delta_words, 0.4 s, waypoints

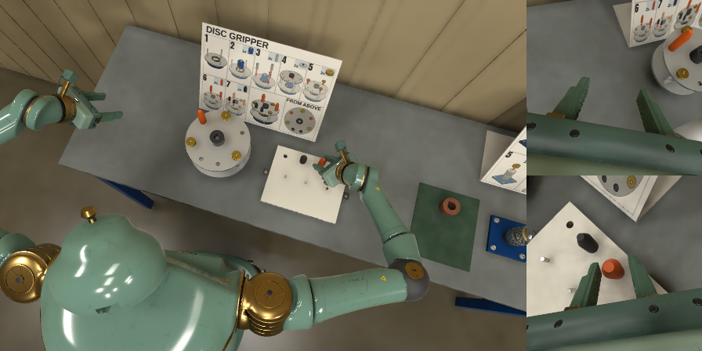R 201 1098 360, -38 79 48, 78 1 62, 38. L -414 899 457, 47 76 45, 69 0 -73, 66. Base. Camera 2007, 1 96 28, 100 -1 0

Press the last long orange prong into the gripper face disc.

R left 1 down 3 tipaway 0 close 26 L right 0 B500500500
